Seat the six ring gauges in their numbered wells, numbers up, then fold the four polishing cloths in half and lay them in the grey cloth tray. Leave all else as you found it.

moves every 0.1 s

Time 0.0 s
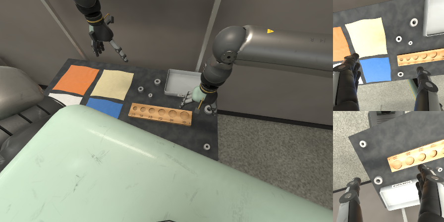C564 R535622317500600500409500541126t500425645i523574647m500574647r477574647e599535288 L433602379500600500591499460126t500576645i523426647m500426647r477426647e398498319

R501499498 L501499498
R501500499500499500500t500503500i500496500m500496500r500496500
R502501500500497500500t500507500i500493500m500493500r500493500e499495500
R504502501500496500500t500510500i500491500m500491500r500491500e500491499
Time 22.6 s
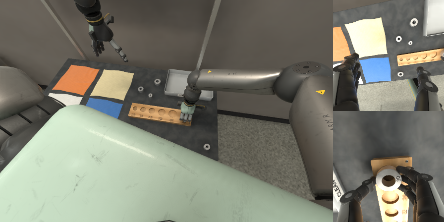C564 R528671331500600500482500402052t500465645i523526647m500535646r477526646e579557297 L433601379500600499591499460126t500576645i523426647m500426647r477426647e398498318

R500502499
R500502499
R500501499
R500501499
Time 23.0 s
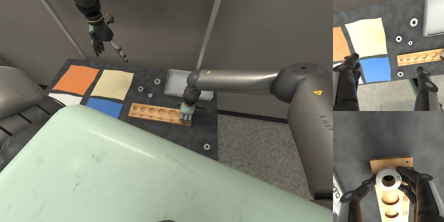C564 R528672331500600500482500402052t500465645i523526647m500535646r477526646e579558298 L433601379500600499591499460126t500576645i523426647m500426647r477426647e398498319

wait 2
Rt500521495i500489497m500488498r500490498
R500499499t500507499i500496499m500496499r500496499
Rt500499500i500501500m500501500r500501500
hold
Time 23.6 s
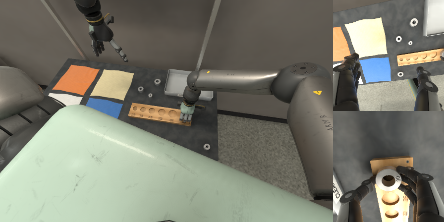C564 R528672331500600500482500402054t500463645i523526647m500535646r477526647e579558297 L433602379500600499591499460126t500576645i523426647m500426647r477426647e398498318

Ri500501500m500501500r500501500
Rt500500499i500501500m500501500r500501500
Rt500498500i500503500m500503500r500503500
Rt500494500i500510500m500506500r500510500
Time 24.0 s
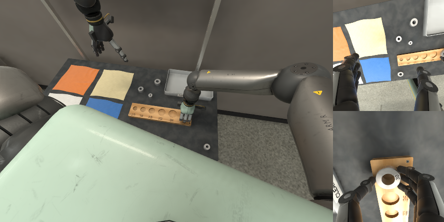C564 R527672331500600500482500402059t500461645i523529646m500538646r477529647e579558297 L433601379500600499591499460126t500576645i523426647m500426647r477426647e398498318

Rt500490500i500518500m500509500r500515500
Rt500488500i500523499m500511500r500516500
Rt500493500i500520499m500508500
Rt500497500i500510499m500503500
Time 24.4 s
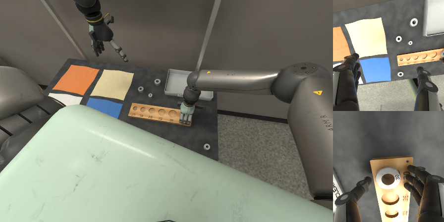C564 R527672331500600500482500402079t500451645i523552646m500548647r477545647e579558297 L433601379500600499591499460126t500576645i523426647m500426647r477426647e398498318

R501499498t500501500i500498500
R501494498t500501500i500494501m500498500
R501489499i500494501
R501483499e500487502
